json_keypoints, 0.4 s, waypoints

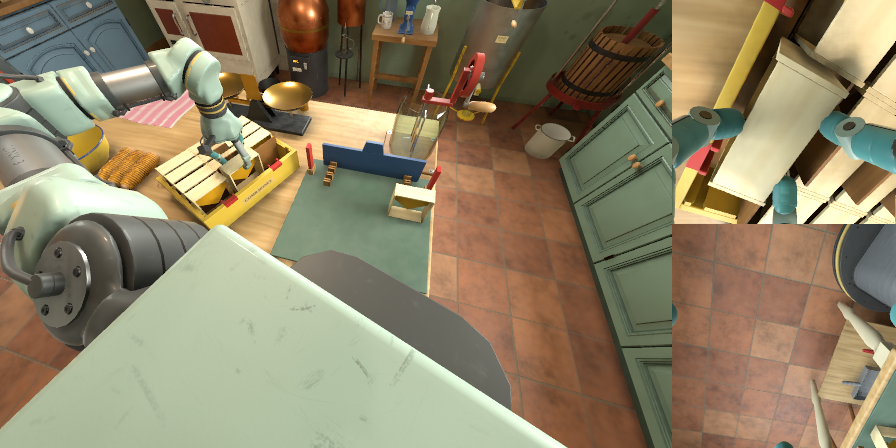R 290 -459 1138, 0 0 -100, 0 100 0, 142, tips 0 -82 147, 71 41 147, -71 41 147. L 342 540 947, 2 8 -100, -81 59 4, 55, tips 0 35 146, 33 -19 147, -30 -17 146. Base. Head 32 59. Camera 81 36 1401, 43 27 -86, 53 -85 0
{"right": {"points": [290.4, -459.7, 1257.5, 290.4, -540.4, 1137.3, 290.4, -378.3, 1137.8], "thumb": [0.0, -81.9, 146.7], "index": [70.7, 40.8, 146.7], "middle": [-70.7, 40.8, 146.7]}, "left": {"points": [339.9, 530.0, 1066.4, 311.5, 561.9, 948.2, 372.2, 517.8, 945.5], "thumb": [0.0, 34.6, 146.1], "index": [32.6, -18.8, 146.9], "middle": [-30.1, -16.6, 146.5]}, "base": [0.0, 0.0, 0.000], "head": [0.564, 1.033]}

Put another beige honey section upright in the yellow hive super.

{"right": {"points": [290.2, -459.8, 1257.6, 290.2, -540.3, 1137.3, 290.1, -378.2, 1138.0], "thumb": [0.0, -81.8, 146.7], "middle": [-70.7, 40.8, 146.8]}, "left": {"points": [335.5, 529.4, 1045.3, 314.2, 561.4, 927.7, 362.5, 526.1, 924.7], "thumb": [0.0, 34.1, 145.6], "index": [29.5, -15.9, 146.6], "middle": [-28.2, -17.0, 146.0]}, "base": [0.0, -0.2, 0.000], "head": [0.562, 1.033]}
